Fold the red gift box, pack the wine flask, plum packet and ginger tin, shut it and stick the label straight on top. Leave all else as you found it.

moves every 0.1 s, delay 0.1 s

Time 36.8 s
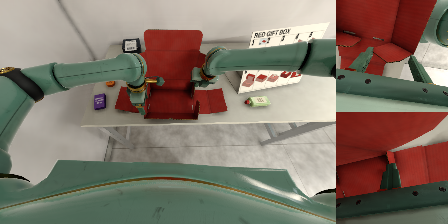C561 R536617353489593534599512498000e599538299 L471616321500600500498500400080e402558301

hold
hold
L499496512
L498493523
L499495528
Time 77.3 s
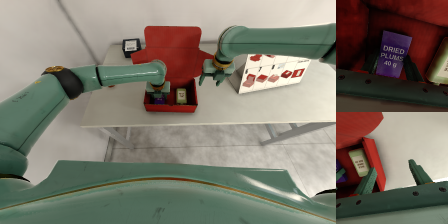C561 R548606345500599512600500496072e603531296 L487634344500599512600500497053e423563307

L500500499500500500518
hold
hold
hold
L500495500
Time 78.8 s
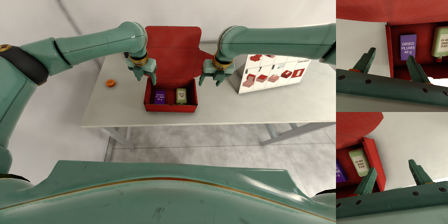C561 R548606345500599512600500496072e603531296 L470606351502599510593502463071e409548307

L447500520499531503500
L447499520499531503500
L448500519499531502500
L448500520499531502500
L448504520499530503500
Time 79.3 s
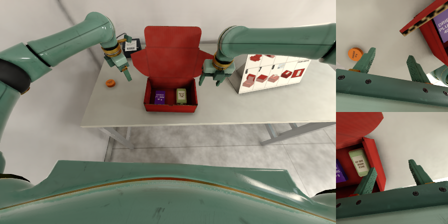C561 R548606345500599512600500496072e603531296 L442606361503600505558502419071e398551300

L449511519499529503500
L454521518499527502500
L458531516500525502500
L462537515500523502500
L467538513500520502500
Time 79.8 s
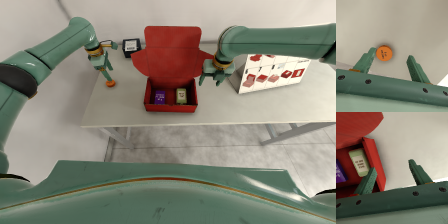C561 R548606345500599512600500496072e603531296 L417617370502600500512500401071e398555300

L480525508501512502500
hold
L500500501501501501500
hold
hold
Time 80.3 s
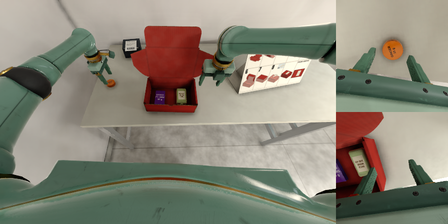C561 R548606345500599512600500496072e603531296 L409625373501600500497500400071e404559302

hold
hold
L498515497500500501510
L497528496
L498526497
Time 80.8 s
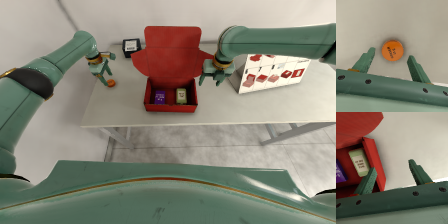C561 R548606345500599512600500496072e603531296 L409630372500600500497500400081e405560302

L499514499
L500505499
L500501499501500500500
hold
hold
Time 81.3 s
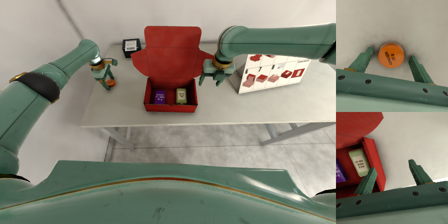C561 R548606345500599512600500496072e603531296 L408635372500600500497500400081e407563302

L500499500500500500460
L500499500500500500460
L501499500500500500460
L501499500500500500460
L500497499500500500490
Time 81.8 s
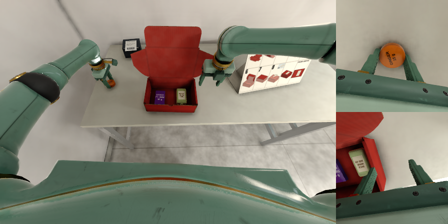C561 R548606345500599512600500496072e603531296 L409635372500600500497500400052e407563302

L500485499500500500490
L500471499500500500490
L499464500
L500466499
L500479499
